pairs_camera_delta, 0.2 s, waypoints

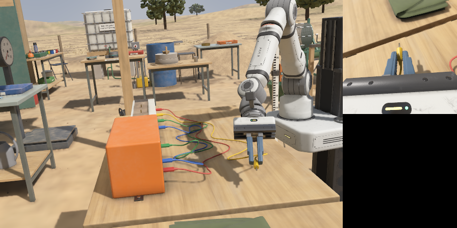R 220 118 829, -10 82 -57, -98 3 22, 11. Camera 431, -8 -96 -27

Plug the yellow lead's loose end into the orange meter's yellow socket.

position x=-22 y=-14 z=+21 rotation rx=+3.1 ry=+9.9 rz=+2.3 grip=-11
